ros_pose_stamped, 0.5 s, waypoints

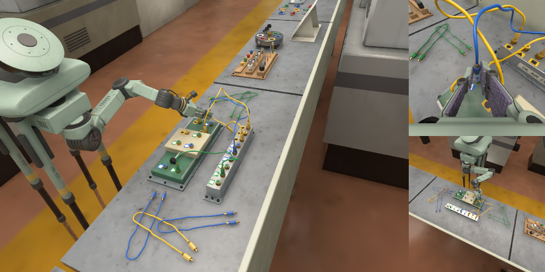R 642 391 123, 51 61 -61, 75 -66 -4, 14. Base. Camera 1174 -591 893, -39 67 -63, 90 43 -9
pose: {position: {x: 0.6419, y: 0.3906, z: 0.1230}, orientation: {x: -0.823, y: -0.359, z: -0.393, w: 0.198}}
gripper: {position: 0.0144}
base: {forward: 0.0000, left: 0.0000, turn_left: 0.000}

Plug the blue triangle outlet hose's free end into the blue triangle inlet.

pose: {position: {x: 0.6414, y: 0.3910, z: 0.0959}, orientation: {x: -0.822, y: -0.366, z: -0.397, w: 0.182}}
gripper: {position: 0.0000}
base: {forward: 0.0001, left: 0.0000, turn_left: 0.000}
